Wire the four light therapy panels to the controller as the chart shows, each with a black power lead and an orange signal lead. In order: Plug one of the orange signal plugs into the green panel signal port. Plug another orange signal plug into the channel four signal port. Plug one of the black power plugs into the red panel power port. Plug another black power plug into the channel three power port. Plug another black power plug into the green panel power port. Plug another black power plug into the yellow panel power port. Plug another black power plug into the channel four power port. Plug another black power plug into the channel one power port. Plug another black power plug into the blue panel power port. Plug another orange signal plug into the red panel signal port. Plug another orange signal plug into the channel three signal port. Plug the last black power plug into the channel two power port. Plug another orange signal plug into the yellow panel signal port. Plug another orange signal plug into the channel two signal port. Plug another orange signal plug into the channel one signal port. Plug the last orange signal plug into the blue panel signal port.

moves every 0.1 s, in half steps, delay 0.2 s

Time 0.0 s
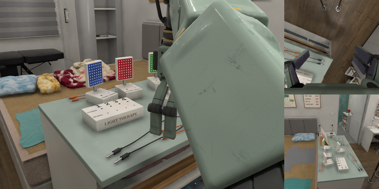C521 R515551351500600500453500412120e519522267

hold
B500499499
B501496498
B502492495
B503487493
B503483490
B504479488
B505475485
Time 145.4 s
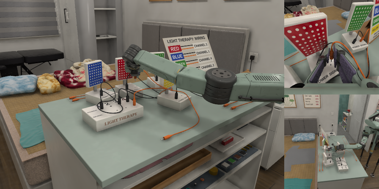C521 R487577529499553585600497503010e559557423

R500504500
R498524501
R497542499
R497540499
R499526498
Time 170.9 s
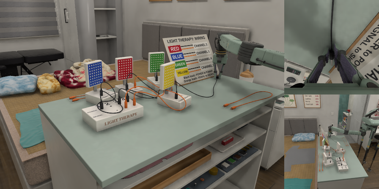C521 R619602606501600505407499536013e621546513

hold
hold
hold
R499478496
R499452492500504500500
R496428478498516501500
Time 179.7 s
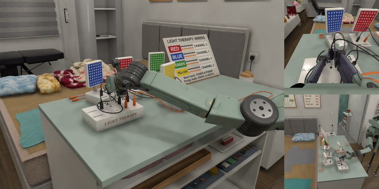C521 R463577467453544577585498553013e576570393

R499510498
R499512498
R500510496
R505506490
R508506482
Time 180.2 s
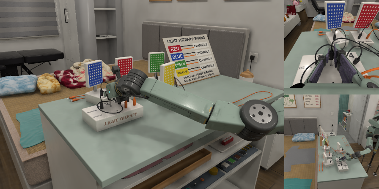C521 R463581467453544577585498553013e576573393

R510508477
R510512477
R506514483
R502512488
R501514491
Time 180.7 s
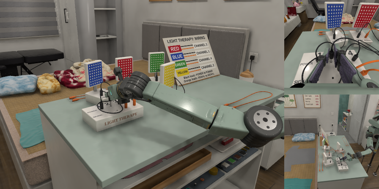C521 R465581464453542578585498553013e578576389

R500520494
R498526494
R498530494
R498530494
R496538495
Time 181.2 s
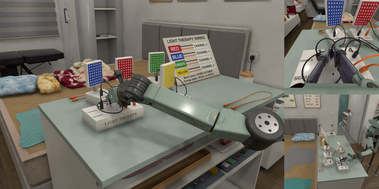C521 R466584463453542578585497552013e578577388

R496544495
R498548494
R497542497
R497524499
R496524501
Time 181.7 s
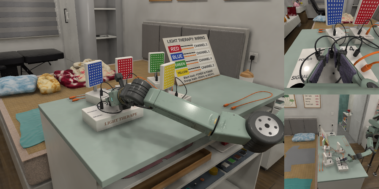C521 R466587463453541578585498552013e579579388

hold
hold
R499512498
R499504498497500497513
R501502497
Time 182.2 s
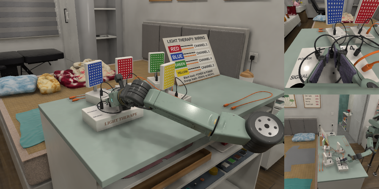C521 R466587463453542578585498552013e578579388

R502496499497500499500
hold
R501498497
R510490483
R522476463
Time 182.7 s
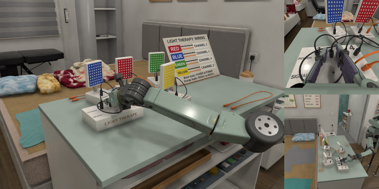C521 R466587463454544577585498553026e578578388

R535460441497506497500
R546446432491512495500
R560434444484522493500
R570432466479528491500
R581436494477532490500
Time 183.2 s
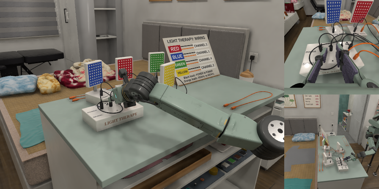C521 R473579452457547577587498550026e581576377

R590446516475532491500
R595458533476532492500
R599466543474534493500
R598476547474532495500
R601480548475532497500
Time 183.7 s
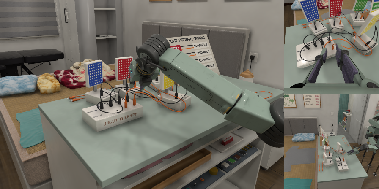C521 R495564451481565574597499526026e581562373

R601488548475532497500e490474523
R604490551473534498500
R602492550474532500500
R603494549475534501500
R603498548475534503500
